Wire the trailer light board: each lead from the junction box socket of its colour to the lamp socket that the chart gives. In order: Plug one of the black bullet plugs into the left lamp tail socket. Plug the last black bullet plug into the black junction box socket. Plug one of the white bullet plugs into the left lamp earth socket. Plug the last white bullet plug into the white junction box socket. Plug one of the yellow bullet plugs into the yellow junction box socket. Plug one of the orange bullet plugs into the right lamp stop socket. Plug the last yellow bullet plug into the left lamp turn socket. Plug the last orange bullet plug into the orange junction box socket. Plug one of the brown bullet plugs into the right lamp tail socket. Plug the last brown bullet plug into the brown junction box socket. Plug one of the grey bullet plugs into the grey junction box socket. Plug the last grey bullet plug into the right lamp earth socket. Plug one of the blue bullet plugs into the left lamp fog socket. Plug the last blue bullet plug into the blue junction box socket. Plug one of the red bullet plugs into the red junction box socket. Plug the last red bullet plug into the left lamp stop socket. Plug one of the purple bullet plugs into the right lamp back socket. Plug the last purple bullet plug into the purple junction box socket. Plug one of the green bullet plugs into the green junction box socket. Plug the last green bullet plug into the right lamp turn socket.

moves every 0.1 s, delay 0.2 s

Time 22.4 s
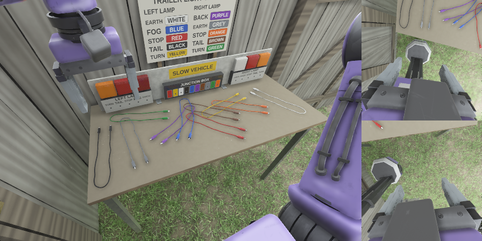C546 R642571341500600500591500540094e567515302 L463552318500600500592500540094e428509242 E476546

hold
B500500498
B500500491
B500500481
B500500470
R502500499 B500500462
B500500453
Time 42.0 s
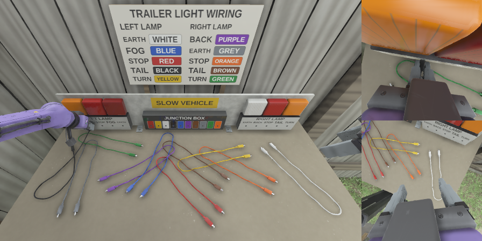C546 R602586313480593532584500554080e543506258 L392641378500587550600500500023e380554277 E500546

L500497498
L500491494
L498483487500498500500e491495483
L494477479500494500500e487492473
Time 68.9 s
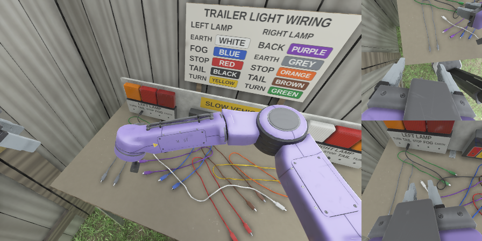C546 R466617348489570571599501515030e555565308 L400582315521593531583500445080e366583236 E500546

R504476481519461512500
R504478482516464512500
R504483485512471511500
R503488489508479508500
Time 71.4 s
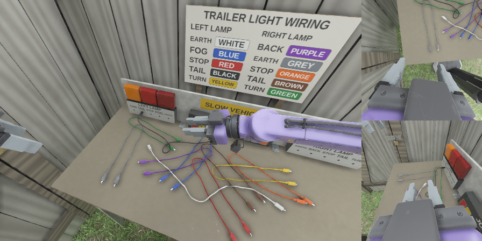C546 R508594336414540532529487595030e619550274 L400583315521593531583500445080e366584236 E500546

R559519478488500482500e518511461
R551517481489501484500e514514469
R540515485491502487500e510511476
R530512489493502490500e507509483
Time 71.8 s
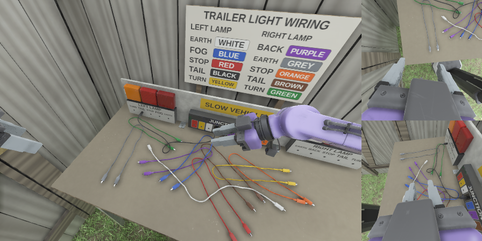C546 R529600329423560523525495597030e627552258 L400583315521593531583500445080e366584236 E500546

R518508493495501493500e504505491
R509504496e502503496
Re500500500
hold
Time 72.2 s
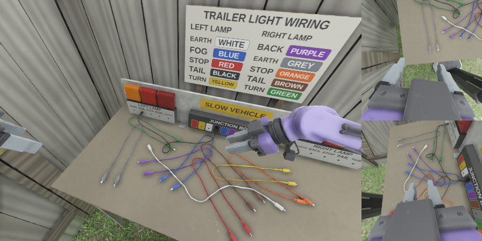C546 R538604325431569519527500596030e630556251 L400583315521593531583500445080e366584236 E500546

hold
R513496498500505498505e506518488 L503507504501494500496
R528491495499510495517e511540477 L508515510501486499487
R551483491497517491500e513566467 L514529518502475499500e500503499
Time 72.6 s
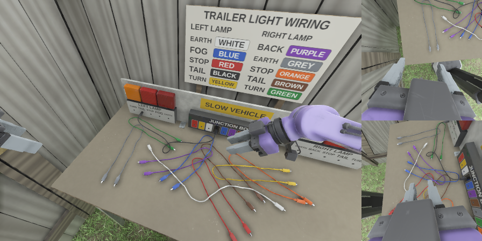C546 R539604325432570519527500596030e631556251 L400583315521593531583500445080e366583236 E500546

R569477489495523488511e508571465 L520539524503466499491e501502501
R583474487493528486500e502561466 L524547529504459499500
R589472486492530485511e499540469 L525551532505456499491
R590472485490530486500e498523476 L525552533506455500500
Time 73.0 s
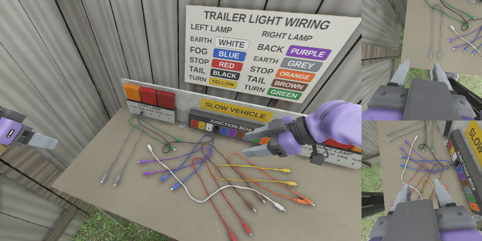C546 R554598322443577528544500590058e634573243 L404593321512592537595500470058e366584235 E500546

R588472484489530487511e498512485 L525553533506455500491
R582473484489528489500 L527554529505456501500
R572476485490524490500 L528554524505456501491
R555482489491518492500 L527552519505458501500
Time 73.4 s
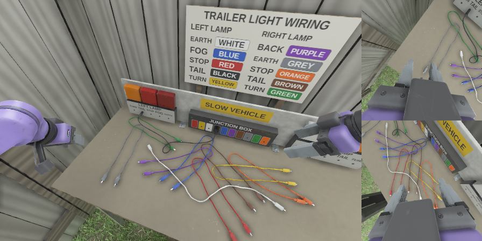C546 R583589317465587535571500570080e634584234 L412609332491590543598500520040e366577242 E500546

R538487492494513495500 L525548515505461502500
R521493496496507497500 L519538511504468501500e535466563
R509496498 L514527507502477501500e528480546
L508515504
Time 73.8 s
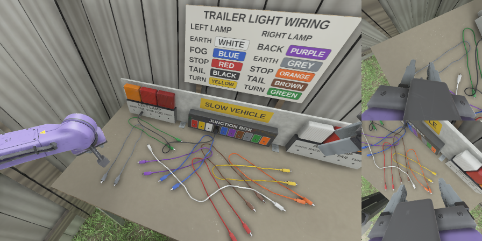C546 R600583313479592533584500555080e633583232 L420626338470587538579500562031e372558263 E500546

hold
hold
hold
L500500499500500500500
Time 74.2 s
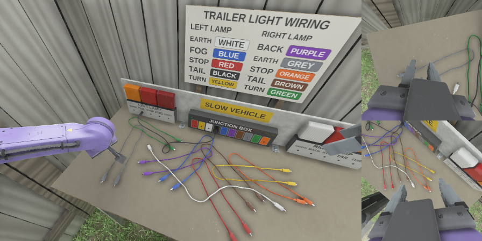C546 R602583313480593532585500553080e633583232 L423631340464587534568500573031e379553275 E500546

hold
hold
hold
B500500496
B500500483
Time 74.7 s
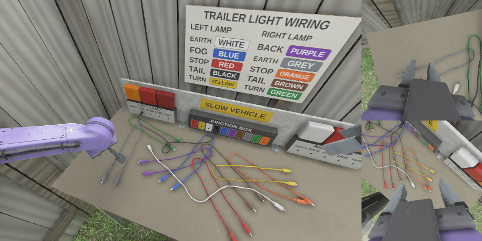C546 R602583313480593532585500553080e633583232 L423631339464587534568500573031e379553275 E500546

R501500499 L501500501 B500500464
B500500447
L503499501 B500500436
R502500499500501500500 B500500431
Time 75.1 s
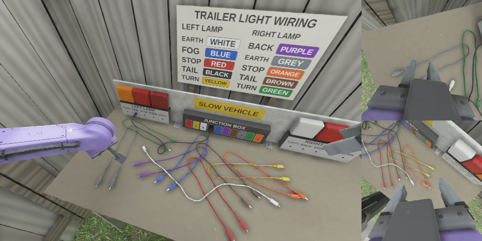C546 R602583313480593532585500553080e634583235 L423631339464587534568500573031e379553273 E500546

R501500499 B500500433
B500500442
B500500456
R499500500 B500500474
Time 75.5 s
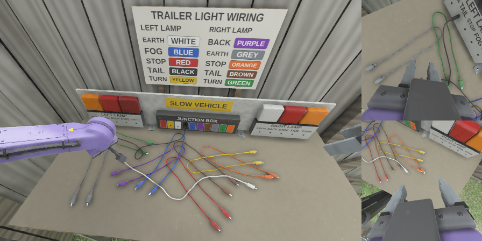C546 R602583313480593532585500553080e633583235 L423631340464587534568500573031e378553273 E500546

R498500501 L498500500
R497500501500499500500 L498500499
hold
R499499500 L499500499
